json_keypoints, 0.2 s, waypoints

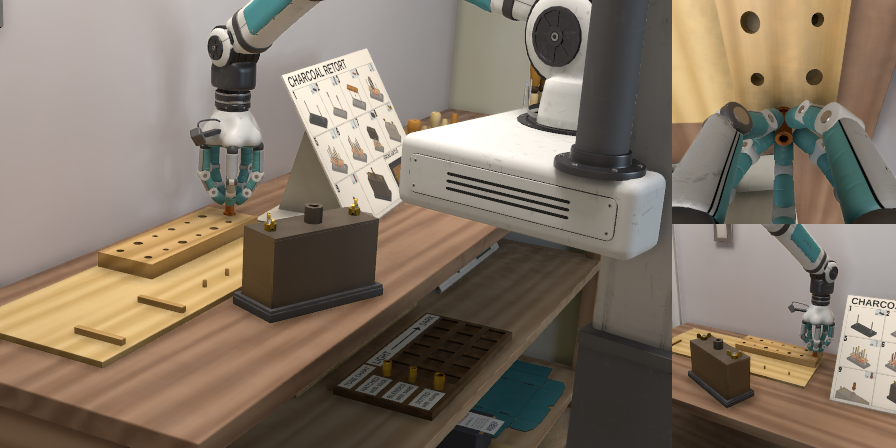R 753 -125 67, 0 0 -100, 73 -68 0, 15, tips 0 -15 147, 15 -5 147, 9 13 147, -9 13 147, -15 -5 147. Base. Camera -531 1188 580, 60 -75 -29, -77 -64 6
{"arm": {"points": [752.9, -124.5, 186.7, 740.2, -112.6, 66.7, 765.8, -136.7, 66.8], "thumb": [0.0, -14.8, 146.6], "index": [15.1, -5.1, 146.9], "middle": [9.3, 13.2, 146.7], "ring": [-9.4, 12.6, 146.9], "little": [-14.8, -4.6, 147.0]}, "base": [0.0, 0.0, 0.000]}

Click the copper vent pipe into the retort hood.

{"arm": {"points": [752.9, -124.6, 186.7, 745.7, -117.8, 66.7, 760.3, -131.5, 66.8], "thumb": [0.0, -9.8, 146.6], "index": [10.1, -3.1, 146.9], "middle": [6.3, 9.2, 146.7], "ring": [-6.4, 8.6, 146.9], "little": [-8.8, -2.6, 147.0]}, "base": [0.0, -0.1, 0.000]}
